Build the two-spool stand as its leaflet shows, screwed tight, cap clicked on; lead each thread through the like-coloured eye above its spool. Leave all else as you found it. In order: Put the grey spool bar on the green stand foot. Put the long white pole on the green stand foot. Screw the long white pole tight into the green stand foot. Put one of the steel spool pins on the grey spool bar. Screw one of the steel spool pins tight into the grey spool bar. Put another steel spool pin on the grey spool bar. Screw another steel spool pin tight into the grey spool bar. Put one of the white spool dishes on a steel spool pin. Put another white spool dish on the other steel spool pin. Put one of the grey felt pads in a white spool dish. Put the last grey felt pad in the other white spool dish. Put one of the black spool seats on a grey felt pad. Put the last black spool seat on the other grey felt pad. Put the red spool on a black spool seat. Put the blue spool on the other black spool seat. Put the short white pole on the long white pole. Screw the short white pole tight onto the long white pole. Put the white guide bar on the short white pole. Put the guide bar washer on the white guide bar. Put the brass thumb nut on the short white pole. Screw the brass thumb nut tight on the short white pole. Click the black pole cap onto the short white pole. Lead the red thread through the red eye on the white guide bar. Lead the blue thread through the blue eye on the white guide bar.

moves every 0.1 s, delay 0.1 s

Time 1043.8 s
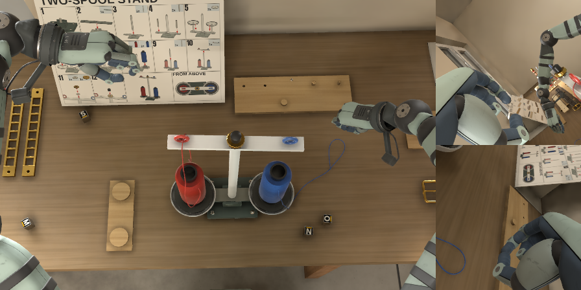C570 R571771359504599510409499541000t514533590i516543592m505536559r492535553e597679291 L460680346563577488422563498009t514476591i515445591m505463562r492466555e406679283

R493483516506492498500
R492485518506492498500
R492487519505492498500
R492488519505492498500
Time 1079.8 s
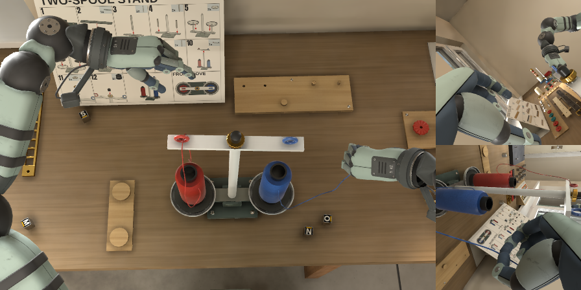C570 R559716322497581558400500494000t515533590i517541592m505537558r492534552e630691250 L482682345563577488422563498037t513497606i512431605m505463562r492466555e409681287

R478476479501501500500 L551504496t499494499i500511500
R471478481 L552504496t500491499i501511500
R465481484501500500500 L551505496t500489500i500505500
R459485489502501500500e484473519 L548504497t500489500i500505500
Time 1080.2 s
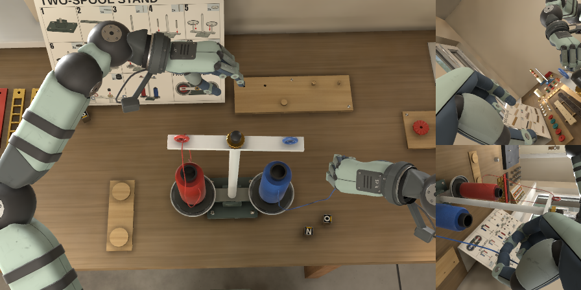C570 R547705313498580559400501495000t515533590i517541592m505537558r492534552e626682252 L507685344562577488422563498022t513488604i513445605m505463562r492466555e419683294

R457489492 L544504497t500489500e527503514
R462492495 L533503497t500489500e522504511
R470494498 L521502498t500498500i500504499m500500499r500500499
R478494500 L510500498i500501500m499500500r500501500
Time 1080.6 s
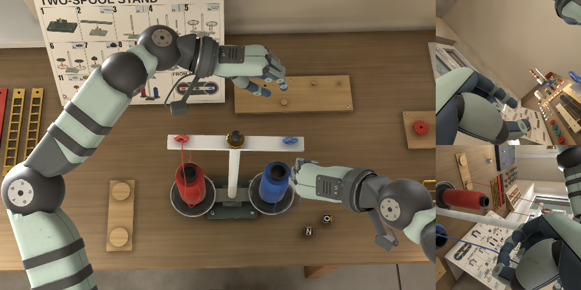C570 R532701312499580560400501496000t515533590i517541592m505537558r492534552e619671260 L522686344563577488422563498009t513477605i513448605m505463562r492466555e428684299

R484496501 Lt500499500m499500500
R491498501 Li500501500m500500501r500500501
Lt500496499i500502499m501500499r500499499
Lt500497500i500499500m501500500r500499500
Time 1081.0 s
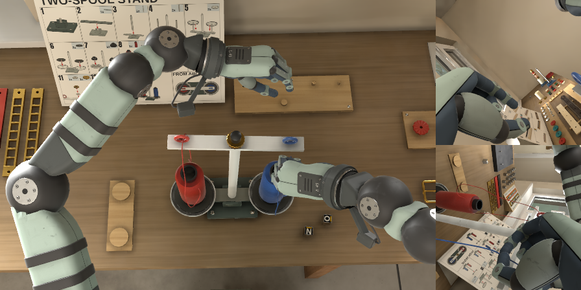C570 R528700312499580560400501496000t515533590i517541592m505537558r492534552e616668262 L523686343563577488422563498008t513477605i513449605m505463562r492467555e428684299

L500499498
R499499499501500500500
R499499499
L498499499
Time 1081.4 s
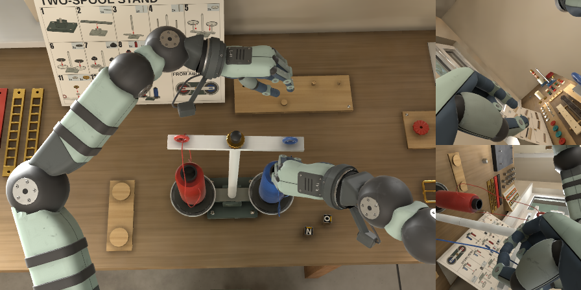C570 R528700312499579561400501496000t515533590i517541592m505537558r492534552e616668262 L523686343563577488422563498006t513474605i513448605m506463562r492466555e428684299

L497499499
hold
hold
hold
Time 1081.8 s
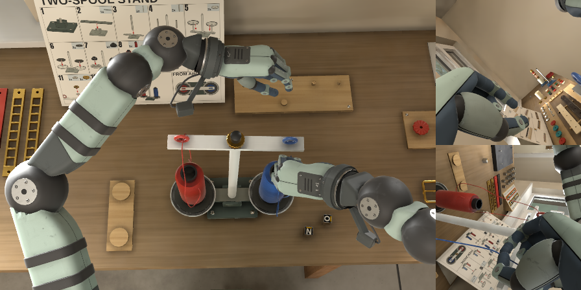C570 R528700312499579561400501496000t515533590i517541592m505537558r492534552e616668262 L522686343563577488422563498006t513474605i513448605m506463562r492466555e428684299

hold
hold
hold
hold
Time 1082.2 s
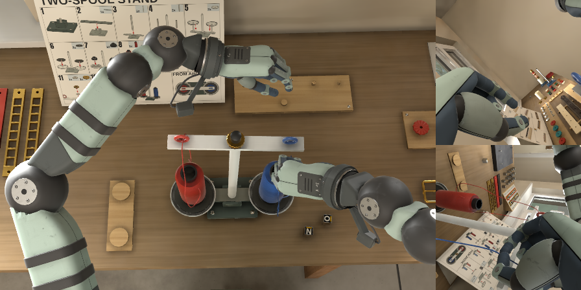C570 R528700312499579561400501496000t515533590i517541592m505537558r492534552e616668262 L522686343563577488422563498006t513474605i513448605m506463562r492466555e428684299

hold
hold
hold
hold
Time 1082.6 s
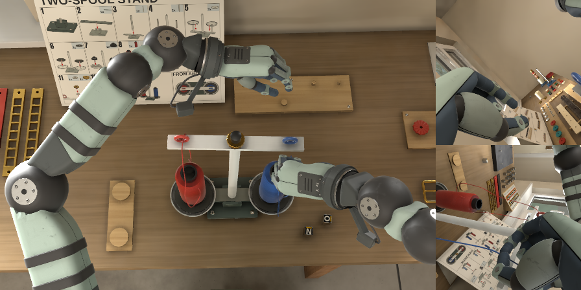C570 R528700312499579561400501496000t515533590i517541592m505537558r492534552e616668262 L522686343563577488422563498006t513474605i513448605m506463562r492466555e428684299

hold
hold
hold
hold
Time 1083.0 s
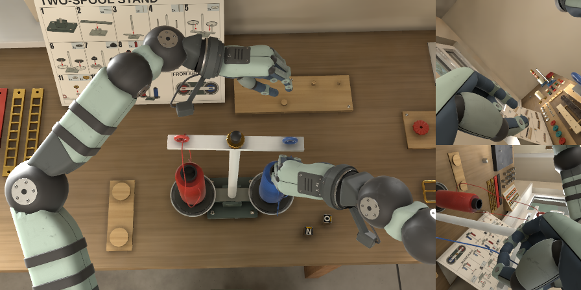C570 R528700312499579561400501496000t515533590i517541592m505537558r492534552e616668262 L522686343563577488422563498006t513474605i513448605m506463562r492466555e428684299

hold
hold
hold
L500499496500500503500
L501499494500500507500
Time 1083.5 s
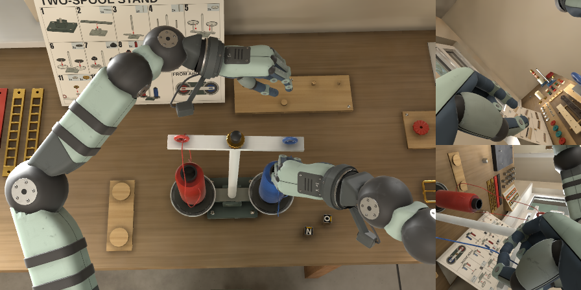C570 R528700312499579561400501496000t515533590i517541592m505537558r492534552e616668262 L522686343562577488422563498006t513474605i513448605m506463562r492466555e428683298

L502498490500500512500
L503498488500500516500
L504498487500500517500
L503498488500500516500
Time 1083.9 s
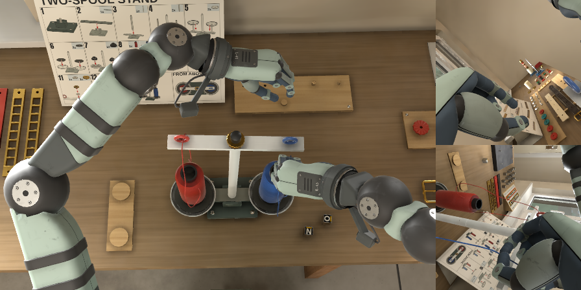C570 R528700312499579561400501496000t515533590i517541592m505537558r492534552e616668262 L523686340550586488413550498006t513474605i513447605m506463562r492466555e432675296

L501498491500500513500
L500498494500500509500
L499499496500500505500
hold
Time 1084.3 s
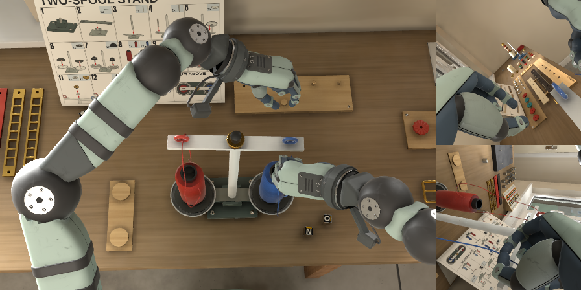C570 R528700312498579561400501496000t515533590i517541592m505537558r492534552e616668262 L523686337533594487406533497006t513474605i513447605m506463562r492466555e438666293

L499500499
hold
R499500498500501500500
R499499500498502500500
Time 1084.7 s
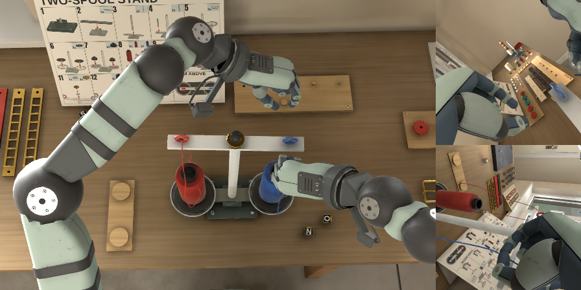C570 R528700312499579561400501497000t515533590i517541592m505537558r492534552e616668262 L523686337531594487405531497006t513474605i513447605m506463562r492466555e439665293

R499499502495502500500
R499499505492504501500
R499499506490505501500
R499499507490505500500
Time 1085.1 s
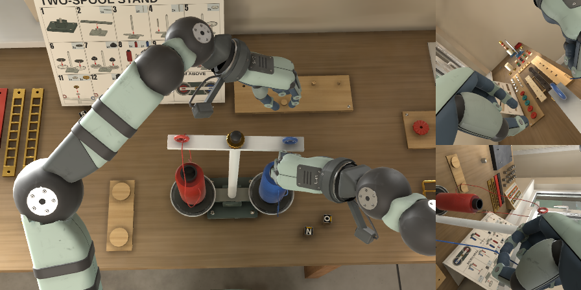C570 R528700314501584554400500501000t515533590i517541592m505537558r492534552e614667264 L523686337531594487405531497006t513474605i513447605m506463562r492466555e439665293

R499499506491505500500
R498500504493504501500
R499499502495503501500
R499499501
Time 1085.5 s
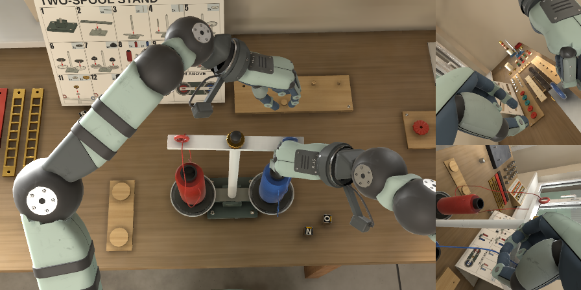C570 R527701316503590543400500508000t515533590i517541592m505537558r492534552e611665266 L523686337531594487405531497006t513474605i513447605m506463562r492466555e439665293

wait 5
R499500498
hold
hold
hold
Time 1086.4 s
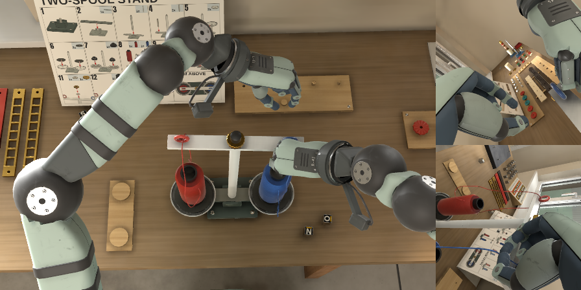C570 R527701316503591542400500508000t515533590i517541592m505537558r492534552e611665267 L523686337531594487405531497006t513474605i513447605m506463562r492466555e439665293

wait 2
R499498499
R499497501
R499496503
R499496503
R499496503
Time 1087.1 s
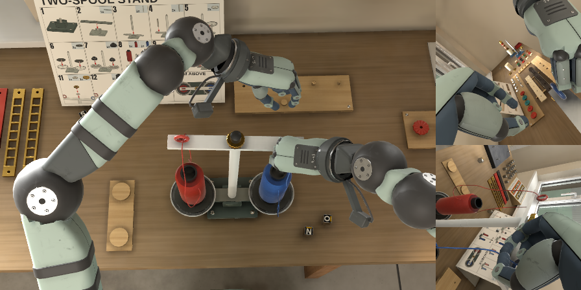C570 R527700318503591542400500508000t515533590i517541592m505537558r492534552e610664267 L523686337531594487405531497006t513474605i513447605m506463562r492466555e439665293

R499495503
R499495503
R499496503
R499496504
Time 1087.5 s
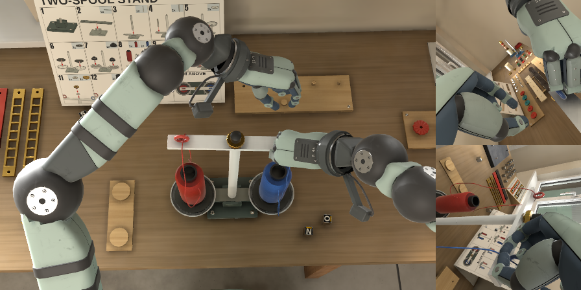C570 R527698319503591542400500508000t515533590i517541592m505537558r492534552e609663267 L523686337531594487405531497006t513474605i513447605m506463562r492466555e439665293

R499496504
R499497503
R499498501
hold
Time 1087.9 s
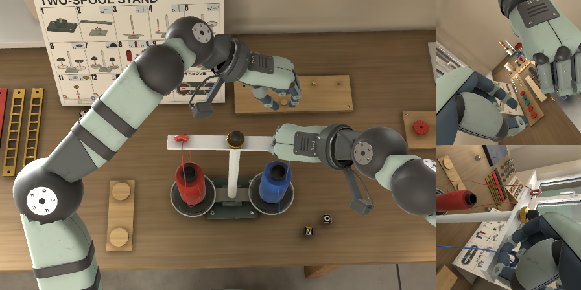C570 R527697321503591542400500508000t515533590i517541592m505537558r492534552e608663268 L523686337531594487405531497006t513474605i513447605m506463562r492466555e439665293

R499499499
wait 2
L499500498497501499500
L500501498494502498500
L501502497490503496500
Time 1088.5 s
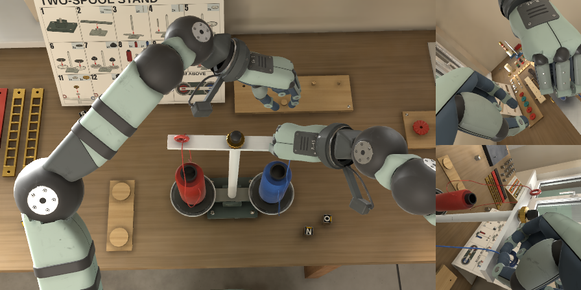C570 R527697321503591542400500508000t515533590i517541592m505537558r492534552e608663268 L523686336532593484405532497006t513474605i513447605m506463562r492466555e439666293

L501502497487503495500
L501502497485504495500
L501503496484505495500
L502503496484505495500
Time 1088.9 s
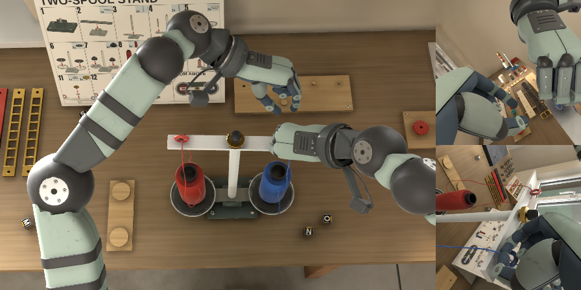C570 R527697322503591542400500508000t515533590i517541592m505537558r492534552e608663268 L524687335536586465407537496006t513474605i513447605m506463562r492466555e441671297

L502503496484504494500
L502503496484504494500
L501503496484505495500
L501503496485505495500
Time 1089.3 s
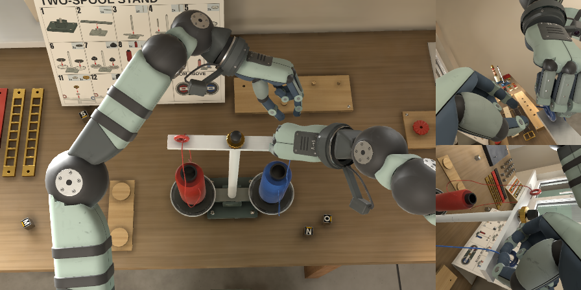C570 R527697321503591542400500508000t515533590i517541592m505537558r492534552e608663268 L525688333540570441410544492006t513474605i513447605m506463562r492466555e446680301

L501503496486504495500
L501502497489503496500
L500501497493502498500
L500500497497501499500
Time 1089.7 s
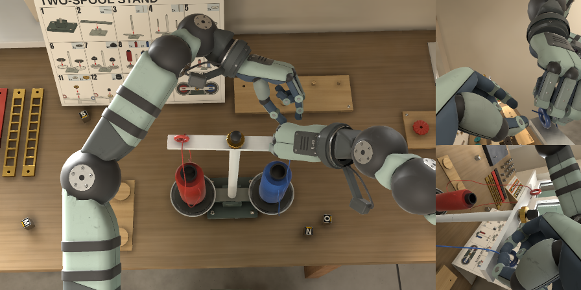C570 R527697322503591542400500508000t515533590i517541592m505537558r492534552e608663268 L526689332540558429412547489006t513474605i513447605m506463562r492466555e448686304

hold
hold
hold
hold
L499501494
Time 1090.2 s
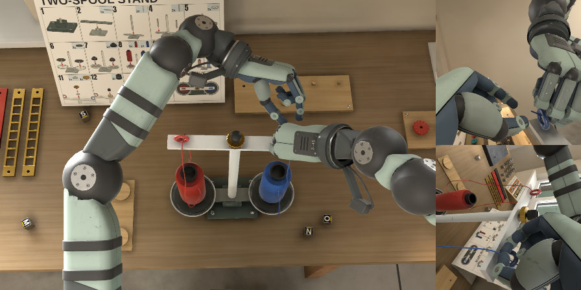C570 R527697321503591542400500508000t515533590i517541592m505537558r492534552e608663268 L526689332540557428413547489006t513474605i513447605m506463562r492466555e448687304

L499502490
L498502489
L498501489
L499501491
